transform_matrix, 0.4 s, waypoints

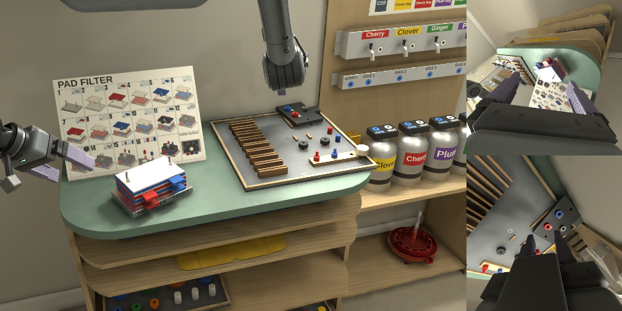R 448 -408 154, 18 -21 -96, 91 -35 24, 40. L -139 175 244, 41 -54 -73, 35 84 -43, 94. Base. Camera -954 -77 735, 85 -9 -51, -12 -99 -1
right matrix: 0.386 0.905 0.175 0.448 0.913 -0.349 -0.211 -0.408 -0.130 0.241 -0.962 0.154; gripper: 0.040
left matrix: -0.843 0.347 0.411 -0.139 0.079 0.836 -0.544 0.175 -0.532 -0.426 -0.732 0.244; gripper: 0.094
base: 0.000 0.000 0.000

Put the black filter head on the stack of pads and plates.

right matrix: 0.638 0.770 0.001 0.506 0.770 -0.638 -0.002 -0.510 -0.001 0.002 -1.000 0.080
left matrix: -0.843 0.347 0.410 -0.139 0.079 0.835 -0.544 0.175 -0.532 -0.426 -0.732 0.244
